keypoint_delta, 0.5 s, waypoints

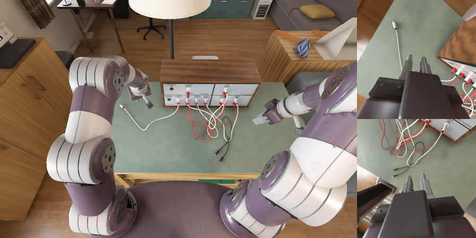R 338 559 376, -25 93 29, 77 1 64, 24. L -195 625 551, -17 91 38, 91 0 41, 24. Base. Head 0 55. Camera 788, 0 83 56, 100 0 0

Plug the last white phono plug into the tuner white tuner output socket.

R499500501501500499501500499 L370598570451499489474498459 B500500500
